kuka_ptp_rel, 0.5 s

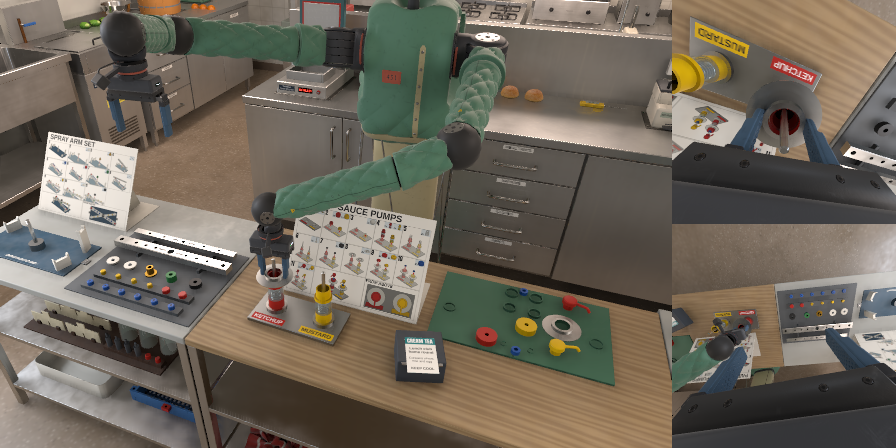R joints 107 56 -92 79 97 -103 24, 863 -517 584, 0 0 -100, 0 -100 0, 110. L joints 83 -2 -106 71 89 -73 74, 776 -263 147, -2 0 -100, 0 -100 0, 55. Torso joints 780. Base. Camera 1820 171 1044, -81 -20 -55, -24 97 0

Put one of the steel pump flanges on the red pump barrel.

L: PTP_REL {A1 -0.66, A2 -0.19, A3 -0.44, A4 -0.55, A5 -0.72, A6 0.73, A7 -0.05}
L: GRIP(45.2)
